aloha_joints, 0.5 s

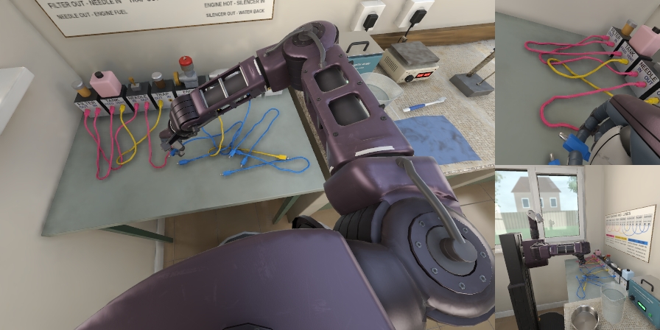R joints 92 18 -113 103 -119 41 -112, 459 90 56, -19 10 -98, 79 60 -9, 1, tips 14 30 89, 16 49 91, 5 37 53, -8 36 47, -18 35 43. Torso joints 646. Base. Head -19 62. Camera 112 -23 528, 44 -15 -88, -33 -94 0
[1.610, 0.314, -1.978, 1.793, -2.069, 0.715, -1.961, 0.01, 0.014, 0.030, 0.089, 0.016, 0.049, 0.091, 0.005, 0.037, 0.053, -0.008, 0.036, 0.047, -0.018, 0.035, 0.043, 0.646, 0.000, 0.000, 0.000, -0.339, 1.084]

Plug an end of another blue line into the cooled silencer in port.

[1.591, 0.188, -1.889, 1.565, -1.973, 1.036, -1.502, 0.00, 0.018, 0.048, 0.077, 0.019, 0.031, 0.078, 0.005, 0.037, 0.053, -0.008, 0.036, 0.047, -0.018, 0.034, 0.043, 0.646, 0.000, 0.000, 0.000, -0.337, 1.083]
